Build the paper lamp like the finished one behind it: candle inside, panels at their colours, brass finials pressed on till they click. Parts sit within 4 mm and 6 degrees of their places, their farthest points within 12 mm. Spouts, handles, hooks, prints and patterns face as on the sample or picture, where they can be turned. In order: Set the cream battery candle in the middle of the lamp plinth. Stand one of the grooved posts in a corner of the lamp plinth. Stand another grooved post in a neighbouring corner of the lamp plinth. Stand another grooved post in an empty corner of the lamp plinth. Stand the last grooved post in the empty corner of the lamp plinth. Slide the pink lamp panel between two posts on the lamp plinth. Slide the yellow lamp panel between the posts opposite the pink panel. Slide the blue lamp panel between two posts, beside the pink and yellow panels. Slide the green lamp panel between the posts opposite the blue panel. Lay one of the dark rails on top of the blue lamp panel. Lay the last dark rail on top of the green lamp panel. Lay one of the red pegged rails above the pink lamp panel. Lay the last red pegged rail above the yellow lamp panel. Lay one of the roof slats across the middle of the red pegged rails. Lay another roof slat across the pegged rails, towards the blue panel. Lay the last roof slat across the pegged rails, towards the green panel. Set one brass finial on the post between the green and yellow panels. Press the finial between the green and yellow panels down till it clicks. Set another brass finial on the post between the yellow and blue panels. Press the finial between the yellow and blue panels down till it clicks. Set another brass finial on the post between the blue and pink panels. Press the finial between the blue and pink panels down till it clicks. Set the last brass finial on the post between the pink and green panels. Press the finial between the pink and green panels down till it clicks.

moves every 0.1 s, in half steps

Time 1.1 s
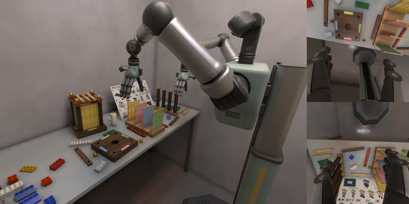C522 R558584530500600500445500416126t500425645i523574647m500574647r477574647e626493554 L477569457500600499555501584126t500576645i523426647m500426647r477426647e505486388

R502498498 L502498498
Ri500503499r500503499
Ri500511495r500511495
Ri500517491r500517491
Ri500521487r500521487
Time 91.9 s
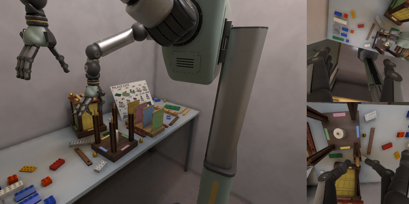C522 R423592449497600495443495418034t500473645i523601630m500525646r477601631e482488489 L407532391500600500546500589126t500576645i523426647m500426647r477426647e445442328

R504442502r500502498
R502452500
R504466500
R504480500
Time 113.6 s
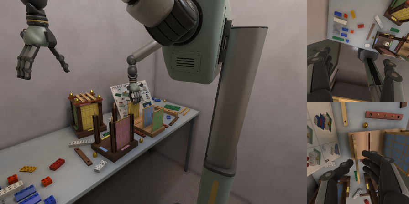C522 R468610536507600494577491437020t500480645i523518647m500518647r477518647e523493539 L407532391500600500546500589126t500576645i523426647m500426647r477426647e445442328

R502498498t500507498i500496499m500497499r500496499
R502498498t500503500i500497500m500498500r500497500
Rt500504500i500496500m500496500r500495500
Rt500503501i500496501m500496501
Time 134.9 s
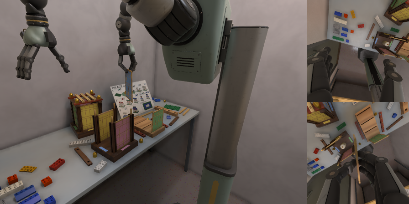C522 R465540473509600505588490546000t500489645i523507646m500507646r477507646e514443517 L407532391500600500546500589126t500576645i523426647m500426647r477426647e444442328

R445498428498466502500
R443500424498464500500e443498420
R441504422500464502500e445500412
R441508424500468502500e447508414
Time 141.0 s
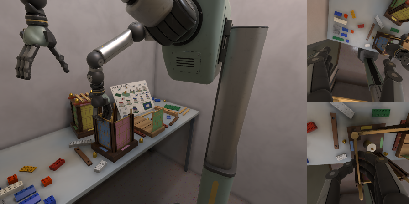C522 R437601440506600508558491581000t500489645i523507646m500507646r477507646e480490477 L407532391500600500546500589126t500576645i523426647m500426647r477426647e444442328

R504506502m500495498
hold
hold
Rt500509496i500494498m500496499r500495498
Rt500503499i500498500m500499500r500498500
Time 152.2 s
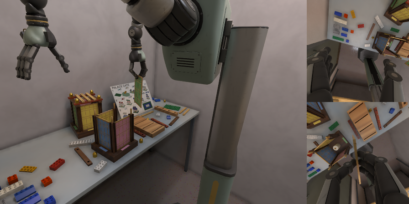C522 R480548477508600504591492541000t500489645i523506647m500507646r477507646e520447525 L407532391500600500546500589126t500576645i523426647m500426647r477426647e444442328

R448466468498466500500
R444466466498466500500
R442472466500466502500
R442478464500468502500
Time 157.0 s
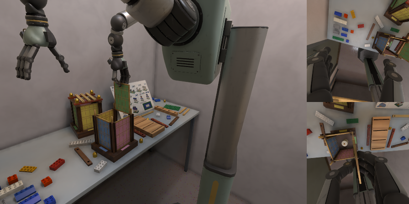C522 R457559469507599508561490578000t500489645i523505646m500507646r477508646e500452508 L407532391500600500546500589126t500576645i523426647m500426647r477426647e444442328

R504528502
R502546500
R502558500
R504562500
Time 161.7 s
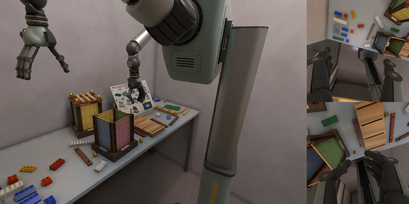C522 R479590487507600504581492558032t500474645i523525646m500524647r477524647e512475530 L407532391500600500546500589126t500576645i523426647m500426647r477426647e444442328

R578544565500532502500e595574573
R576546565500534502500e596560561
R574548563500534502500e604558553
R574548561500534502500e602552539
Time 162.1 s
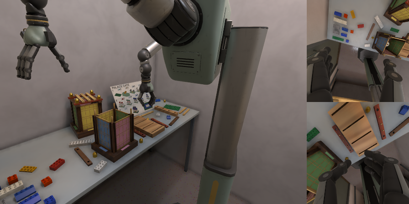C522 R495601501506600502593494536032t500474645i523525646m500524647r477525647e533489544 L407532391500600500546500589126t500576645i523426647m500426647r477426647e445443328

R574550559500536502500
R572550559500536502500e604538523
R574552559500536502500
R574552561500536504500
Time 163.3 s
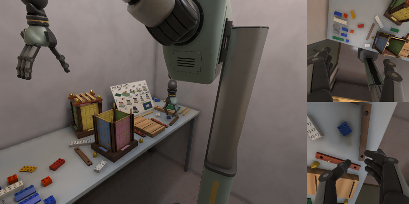C522 R542636540501600499593499462032t500474645i523525646m500524647r477525647e585502547 L407532391500600500546500589126t500576645i523426647m500426647r477426647e444442328

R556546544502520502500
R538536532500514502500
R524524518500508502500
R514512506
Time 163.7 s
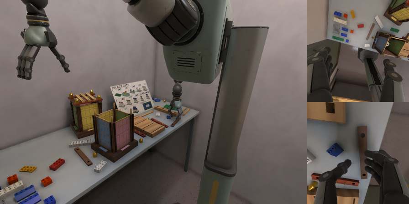C522 R551644548500600499588500452032t500474645i523525646m500524647r477525647e586504546 L407532392500600500546500589126t500576645i523426647m500426647r477426647e444442328

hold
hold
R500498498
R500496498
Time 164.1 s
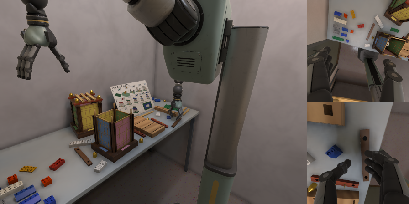C522 R552645548499600500588500452032t500474645i523525646m500524647r477525647e586504546 L407532391500600500546500589126t500576645i523426647m500426647r477426647e444442328

R502490494
R506482488
R514486478500502498500
R518496472
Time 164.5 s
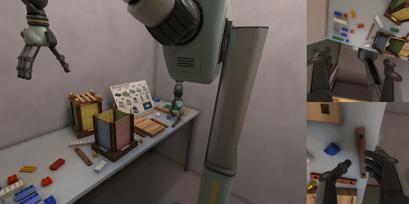C522 R554642545500600500587500451032t500474645i523525646m500524647r477525647e589503546 L407532391500600500546500589126t500576645i523426647m500426647r477426647e444442328

R514508474
R510516482
R504512490
hold
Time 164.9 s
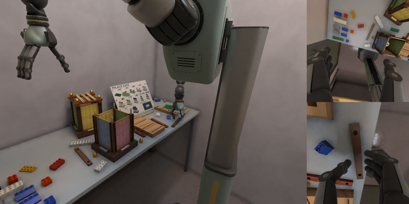C522 R555645542500600500587500451032t500474645i523525646m500524647r477525647e588504546 L407532391500600500546500589126t500576645i523426647m500426647r477426647e444442328

hold
hold
hold
hold
R500498498
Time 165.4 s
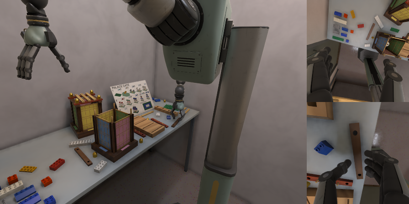C522 R555645542500600500587500451032t500474645i523525646m500524647r477525647e588504546 L407532391500600500546500589126t500576645i523426647m500426647r477426647e444442328

R498498496
hold
hold
hold
R502508498
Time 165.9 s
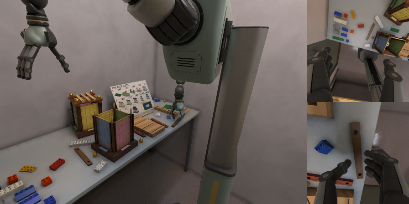C522 R555645541500600500587500451032t500474645i523525646m500524647r477525647e588504546 L407532391500600500546500589126t500576645i523426647m500426647r477426647e444442328

R502516498
R502520498
R500520500
R502520498
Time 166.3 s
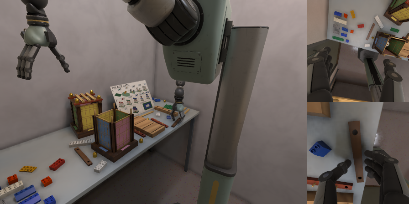C522 R555649541500600500587499451032t500474645i523525646m500524647r477525647e585507546 L407532391500600500546500589126t500576645i523426647m500426647r477426647e444442328

R502516498
R500508498
hold
Rt500503500i500497500m500497500r500497500
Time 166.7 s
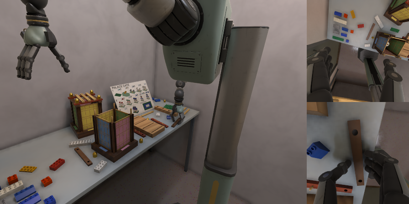C522 R555651541500600500587500451032t500475645i523525646m500524647r477524647e584509546 L407532391500600500546500589126t500576645i523426647m500426647r477426647e444442328

Rt500505500i500496500m500495500r500495500
Rm500495500r500495500
Rt500505500i500496500m500495500r500495500
Rt500505500i500496500m500495500r500495500
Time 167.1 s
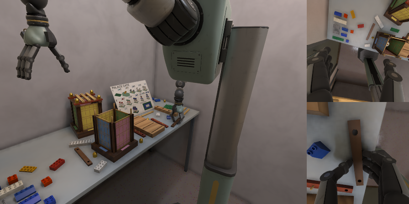C522 R554651542500600500587500451023t500478645i523520646m500519647r477519647e584509546 L407532391500600500546500589126t500576645i523426647m500426647r477426647e444442328

Rt500505500i500496500m500495500r500495500
Rt500501500i500496500m500495500r500495500
Ri500496501m500500499r500499500
Ri500499500m500501499
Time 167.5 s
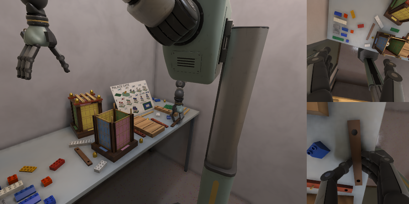C522 R555651542500600500587500451021t500477645i523517647m500517647r477516647e584509546 L407532391500600500546500589126t500576645i523426647m500426647r477426647e444442328

Rt500505498m500498499r500498499
Rt500508498i500499499m500495499r500496499
hold
R504496498m500496499
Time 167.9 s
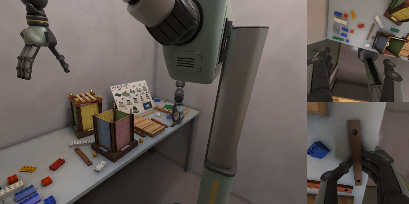C522 R555651542500600500587500451019t500479645i523517646m500516646r477516647e584509546 L407532391500600500546500589126t500576645i523426647m500426647r477426647e444442328

R504490498
R502480498i500498499
R502474498t500506498
R500470498
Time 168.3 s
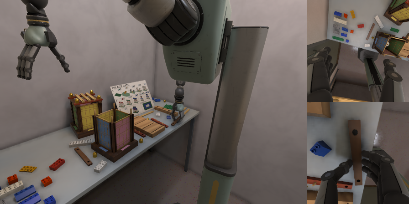C522 R555647541500600500587500451019t500479645i523517646m500516647r477516647e586506546 L407532391500600500546500589126t500576645i523426647m500426647r477426647e444442328

R500464500
R500472498
R502486498
hold
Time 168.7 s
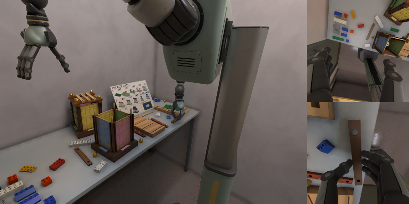C522 R555643541500600500587500451019t500479645i523517646m500516647r477516647e590503546 L407532391500600500546500589126t500576645i523426647m500426647r477426647e444442328

R500498500
hold
R498490496502498500500
R496478492502496500500
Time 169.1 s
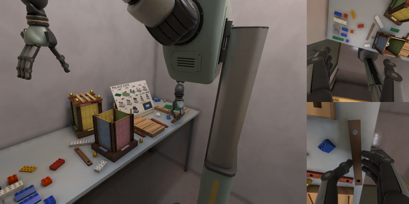C522 R555642541500600500588500452019t500479645i523517646m500516647r477516647e590503546 L407532392500600500546500589126t500576645i523426647m500426647r477426647e444442328

R488462486500492500500
R476450476500488500500
R460442464500486500500
R446436452500482500500
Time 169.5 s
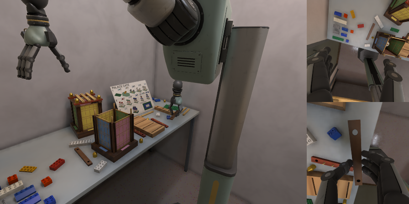C522 R548631535500600500592500460019t500479645i523517646m500516647r477516647e593499545 L408532391500600500546500589126t500576645i523426647m500426647r477426647e444442328

R438432442500478500500
R434434438500476498500
R432438438500474498500
R428438437498472500500
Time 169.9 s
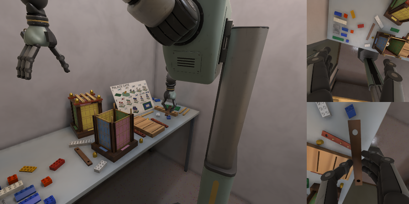C522 R533617522501600500598499478019t500479645i523517646m500516647r477516647e588499547 L407532391500600500546500589126t500576645i523426647m500426647r477426647e444442328

R430440434498472500500e424502515
R428442435500472500500
R428444435500470500500
R428446433498470498500
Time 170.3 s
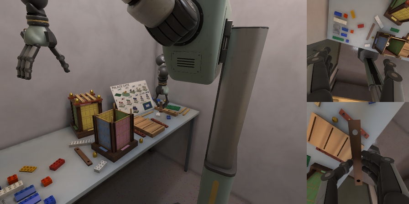C522 R517604509501600500600499500019t500479645i523517646m500516647r477516647e570499550 L407532391500600500546500589126t500576645i523426647m500426647r477426647e444442328

R426448431500470498500
R426452431500470500500e378486489
R425454429498468500500e372462479
R426456431498468498500e368446467
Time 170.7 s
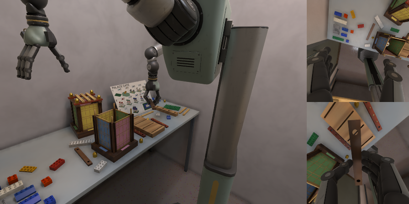C522 R500594494502600500597498523019t500479645i523517646m500516647r477516647e544495547 L407532391500600500546500589126t500576645i523426647m500426647r477426647e444442328

R424460431500470498500e374452457
R423462429500470500500e386458447
R423464429498468500500e396452439
R421468427498468500500
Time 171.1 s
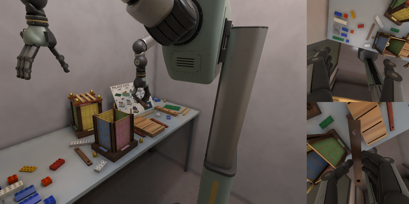C522 R483586479503600501589497546019t500479645i523517646m500516647r477516647e518485536 L407532391500600500546500589126t500576645i523426647m500426647r477426647e444442328

R421474429500470500500
R421476429500472500500e421482429
R421478427498472500500e425466419
R421482427498472502500e431466412
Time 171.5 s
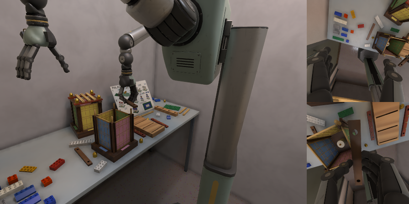C522 R465581463503600501577497564019t500479645i523517646m500516647r477516647e500479520 L407532391500600500546500589126t500576645i523426647m500426647r477426647e444442328

R419484427500474502500
R421488427500476500500
R426492431500478500500
R430500436500480502500
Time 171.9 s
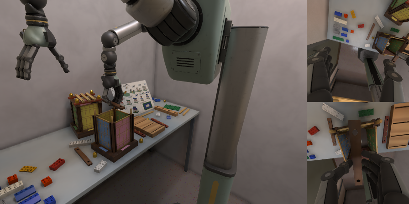C522 R447580448503600502564496576019t500479645i523517646m500516647r477516647e488476501 L407532391500600500546500589126t500576645i523426647m500426647r477426647e444442328

R442506446498484502500
R458512460498488500500
R472518472500492500500
R486520484500494502500
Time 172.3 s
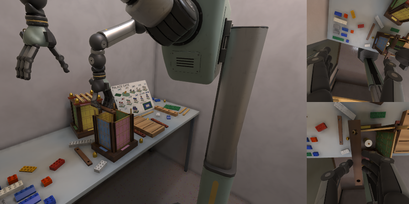C522 R438583439503600502558496581019t500479645i523517646m500516647r477516647e482479487 L407532391500600500546500589126t500576645i523426647m500426647r477426647e444442328

R494516494500496502500
R500508500
hold
hold
hold
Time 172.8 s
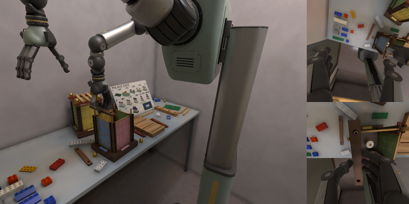C522 R437585439503600502557497582019t500479645i523517646m500516647r477516647e482481485 L407532391500600500546500589126t500576645i523426647m500426647r477426647e444442328

hold
hold
R506498502
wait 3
R504500502
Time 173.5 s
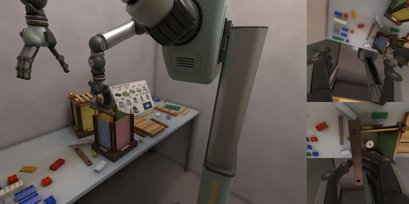C522 R437585439503600502557497582019t500479645i523517646m500516647r477516647e482481486 L407532391500600500546500589126t500576645i523426647m500426647r477426647e444442328

R506504502502500498500
R506512500
R506516500
R504520502
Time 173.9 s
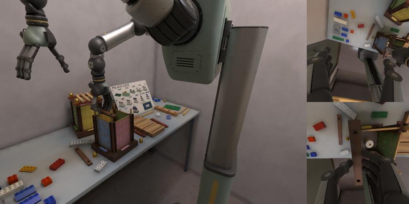C522 R438587439504600503557495582019t500479645i523517646m500516647r477516647e481482484 L407532391500600500546500589126t500576645i523426647m500426647r477426647e444442328

R502522502
R504524500m500495498
R504524500
R504524500
